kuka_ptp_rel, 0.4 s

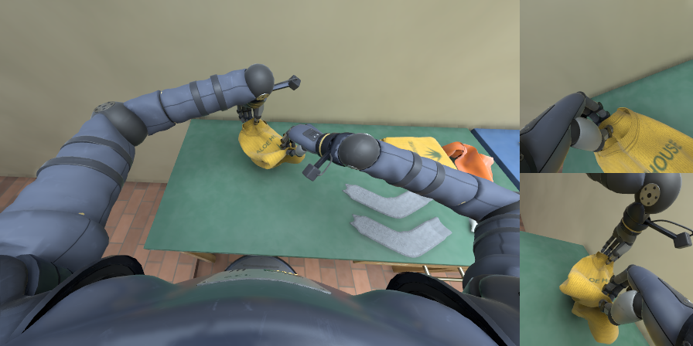R joints 52 52 -65 132 34 -54 43, 468 -67 986, 26 22 -94, 72 60 34, 0, tips 16 43 122, 21 60 126, 5 56 124, -13 53 122, -28 55 109. L joints 78 19 -80 91 45 -96 87, 597 44 982, -5 -2 -100, -94 -34 6, 0, tips 16 -46 121, 21 -59 125, 4 -54 123, -12 -53 121, -27 -55 109. Torso joints 712. Base. Head 3 58. Camera 119 3 1409, 53 3 -85, 5 -100 0

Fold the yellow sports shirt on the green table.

R: PTP_REL {A1 5.33, A2 5.19, A3 -1.37, A4 -3.30, A5 16.16, A6 9.60, A7 -14.08}
L: PTP_REL {A1 1.06, A2 -1.46, A3 0.50, A4 1.50, A5 0.67, A6 -7.14, A7 8.39}
